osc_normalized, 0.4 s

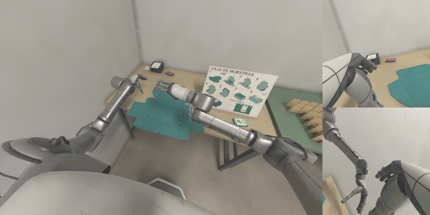R 591 169 1015, 48 72 -51, -28 67 69, 99, tips 9 -7 134, 25 109 135, 6 108 136, -11 109 131. L 731 386 903, 40 -35 -85, -91 -22 -34, 104, tips 9 10 133, 25 -112 135, 7 -113 135, -11 -113 131. Base. Camera 129 28 1437, 61 22 -76, 33 -94 0

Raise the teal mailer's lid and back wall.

[0.182, -0.098, -0.416, -0.336, 0.585, -0.420, -0.92, 0.000, 0.000, 0.000, 0.000, 0.000, 0.000, 0.000, 0.000, 0.000, 0.000, 0.000, 0.000, 0.000, 0.000, 0.000, 0.000, 0.000, 0.000, -1.00, 0.000, 0.000, 0.000, 0.000, 0.000, 0.000, 0.000, 0.000, 0.000, 0.000, 0.000, 0.000, 0.000, 0.000, 0.000]
